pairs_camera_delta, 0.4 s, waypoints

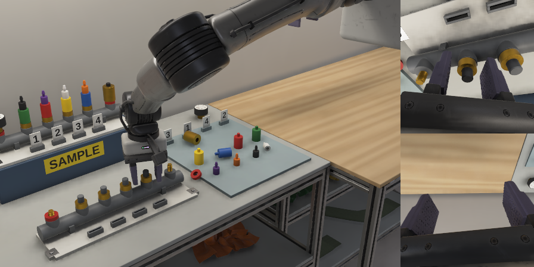R 314 -348 1540, 1 90 44, -66 34 -67, 94. L -125 96 1171, 1 90 44, -97 12 -21, 43. Base. Camera 1428, -1 -90 -44

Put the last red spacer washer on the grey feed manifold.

R: position x=+0 y=+0 z=+0 | L: position x=+12 y=-37 z=-7 rotation rx=+0.6 ry=+5.7 rz=+1.6 | base forward=+0 left=+0 turn_left=+0.0
